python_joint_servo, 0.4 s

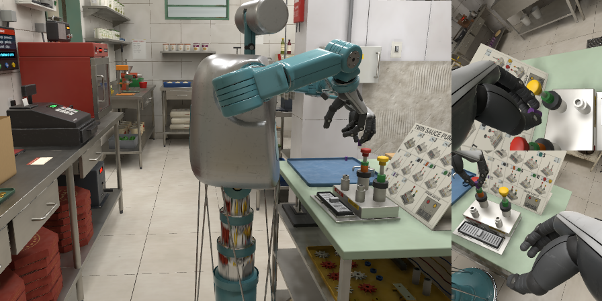R joints 96 107 -73 134 -63 77 -145, 258 -323 334, -35 43 -83, 94 13 -33, 40, tips 15 19 125, 21 74 125, 4 74 125. L joints 84 15 -81 111 54 -79 56, 413 -65 248, 0 0 -100, -77 64 0, 5, tips 16 -36 124, 24 -55 125, 7 -56 126. Torso joints 403. Base. Camera -53 -1414 529, 1 97 -23, 100 -1 0
right.servo_j([1.679, 1.870, -1.275, 2.341, -1.096, 1.348, -2.535])
right.gripper.move(0.040)
right.move_thumb(0.015, 0.019, 0.125)
right.move_index(0.021, 0.074, 0.125)
right.move_middle(0.004, 0.074, 0.125)
left.servo_j([1.474, 0.253, -1.409, 1.935, 0.939, -1.371, 0.978])
left.gripper.move(0.005)
left.move_thumb(0.016, -0.036, 0.124)
left.move_index(0.024, -0.055, 0.125)
left.move_middle(0.007, -0.056, 0.126)
torso.move(0.403)
base.move(0.000, 0.000, 0.000)

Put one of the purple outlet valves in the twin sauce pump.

right.servo_j([1.679, 1.870, -1.275, 2.341, -1.095, 1.347, -2.535])
right.move_middle(0.004, 0.074, 0.124)
left.servo_j([1.358, 0.084, -1.538, 1.748, 0.773, -1.240, 0.988])
left.gripper.move(0.000)
left.move_thumb(0.015, -0.041, 0.122)
left.move_index(0.024, -0.053, 0.125)
left.move_middle(0.006, -0.053, 0.125)
